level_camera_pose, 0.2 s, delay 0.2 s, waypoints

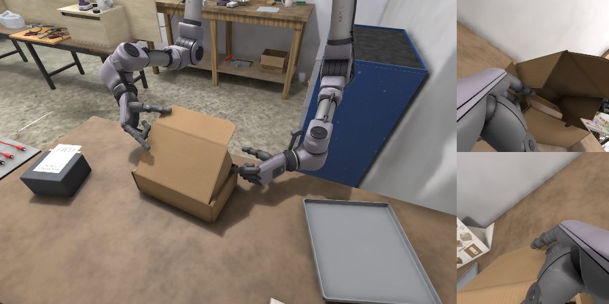R -192 392 499, 90 30 -31, -42 47 -78, 74, tips 20 -15 122, 26 103 125, 5 44 74, -11 40 66, -27 38 59. L 31 487 474, -89 17 42, 43 2 90, 71, tips 15 12 123, 26 -103 125, 5 -44 74, -11 -40 66, -27 -38 60. Base. Camera 561, 1 69 73, 100 -1 0
R452598375590530469458547422074t500500500i500500500m500500500r500500500l500500500 L508622368411517542543502590071t500500500i500500500m500500500r500500500l500500500 B500500500

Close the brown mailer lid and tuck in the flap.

R452601375589532469457542420059t492505501i500502500 L508623369411517542543500590072i500498500
